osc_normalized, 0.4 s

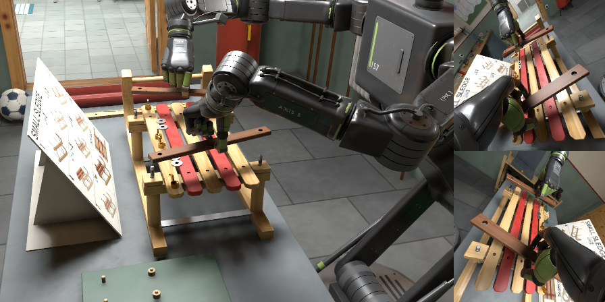R 567 -134 197, 0 -1 -100, 24 97 -1, 12, tips 17 28 106, 18 65 107, 6 45 62, -10 43 56, -22 42 51. L 566 140 197, -1 0 -100, -24 97 0, 12, tips 17 -28 107, 18 -64 108, 6 -45 63, -10 -42 56, -22 -42 51. Base. Camera 796 1018 703, -25 -83 -49, -96 26 4

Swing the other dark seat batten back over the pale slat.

[0.060, 0.028, -0.044, 0.005, 0.007, 0.357, 1.00, 0.000, 0.000, 0.000, 0.000, 0.000, 0.000, 0.000, 0.000, 0.000, 0.000, 0.000, 0.000, 0.000, 0.000, 0.000, 0.075, -0.023, -0.043, -0.004, -0.004, -0.345, 1.00, 0.000, 0.000, 0.000, 0.000, 0.000, 0.000, 0.000, 0.000, 0.000, 0.000, 0.000, 0.000, 0.000, 0.000, 0.000, 0.000, 0.000, 0.000]
